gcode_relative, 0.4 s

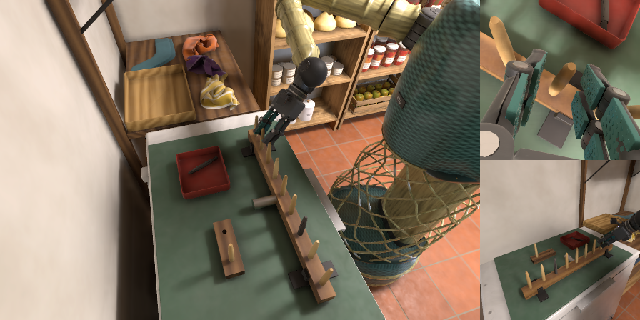R 634 80 116, 57 35 -75, 52 -85 0, 38. Camera 712 713 731, 1 -65 -76, -100 0 -1

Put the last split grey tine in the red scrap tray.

G91 G1 X-42.4 Y11.4 Z49.8 A0.0 B0.0 C0.0 S41.2
